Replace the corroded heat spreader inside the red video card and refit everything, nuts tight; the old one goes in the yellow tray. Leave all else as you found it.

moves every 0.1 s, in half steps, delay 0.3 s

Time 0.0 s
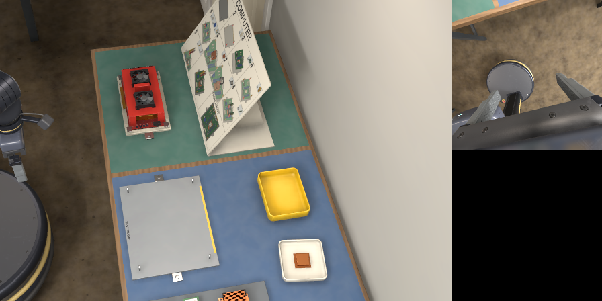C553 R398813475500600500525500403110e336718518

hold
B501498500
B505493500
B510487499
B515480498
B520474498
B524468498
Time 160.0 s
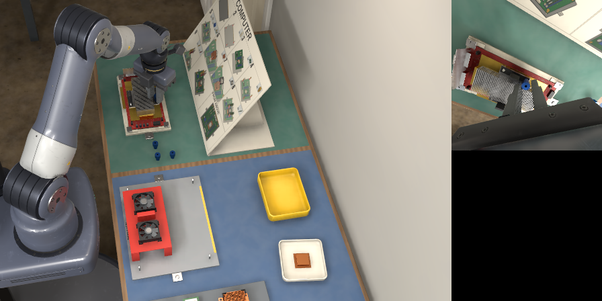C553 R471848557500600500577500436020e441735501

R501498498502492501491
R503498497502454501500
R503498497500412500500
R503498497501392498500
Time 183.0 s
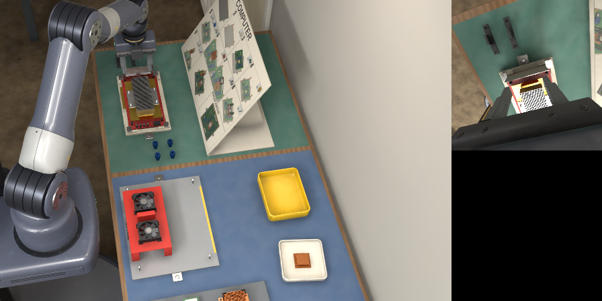C553 R457847582500600501598500521062e434741512

R507526475
R502526492
R501518496
hold
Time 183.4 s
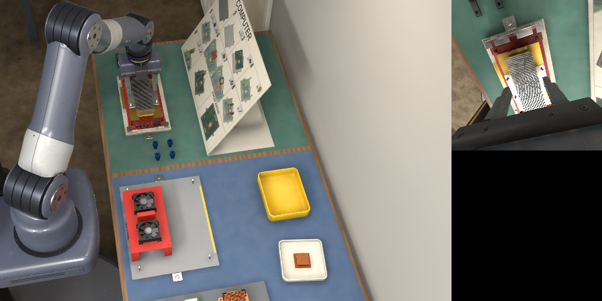C553 R462848563500600501598500521062e436735503

hold
R499498498500500500476
hold
hold
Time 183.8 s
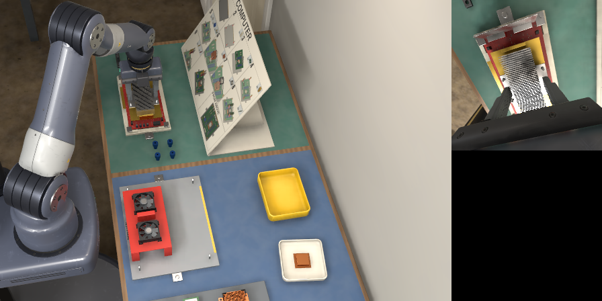C553 R462852562500600500598500521062e437736505

hold
hold
hold
R500488500
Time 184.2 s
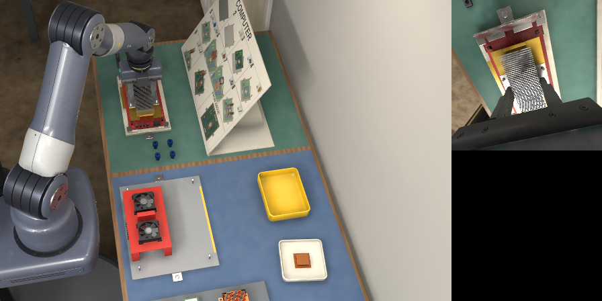C553 R462852562500600500598500521049e437736505

R501476496
R498462483
R496456462
R494470430
R491488404
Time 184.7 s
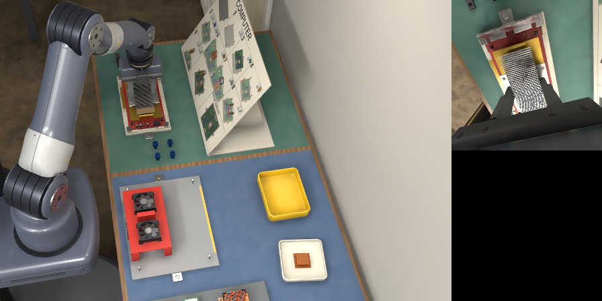C553 R462849561500600500598500521049e436735503

R490496394
R490498392
R490498392
R492498394
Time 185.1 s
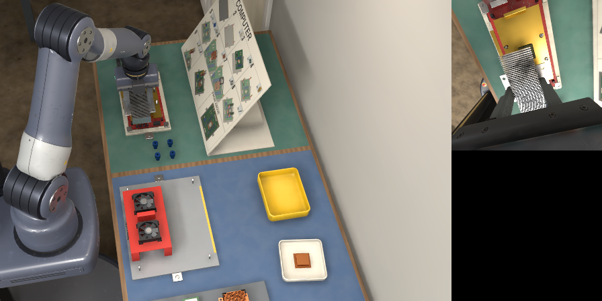C553 R461844548500600500598500521049e434727492

R491502396
R490512406
R494536440
R498554477
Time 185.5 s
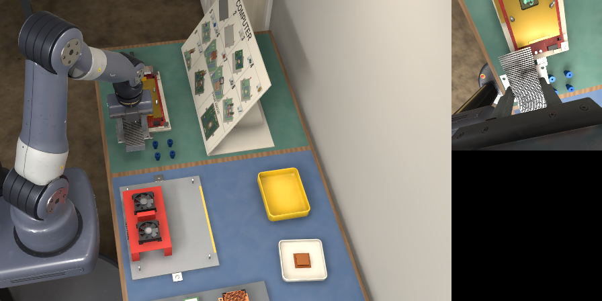C553 R458844521500600500598500521049e430720478

R501548496
R501530498
R501512498
hold
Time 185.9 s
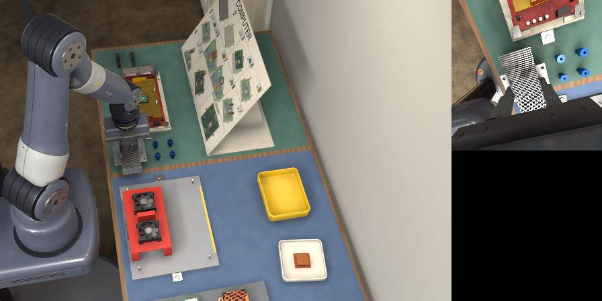C553 R457852511500600500598500521049e432720476

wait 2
R498502499
R498506499
R500508500
R501508498
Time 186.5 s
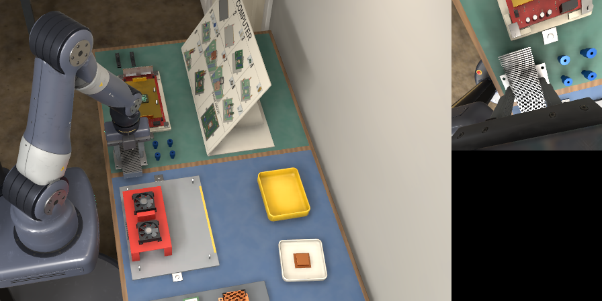C553 R457856511500600500598500521049e435722480

R501508498
R499506498
R501498498
hold
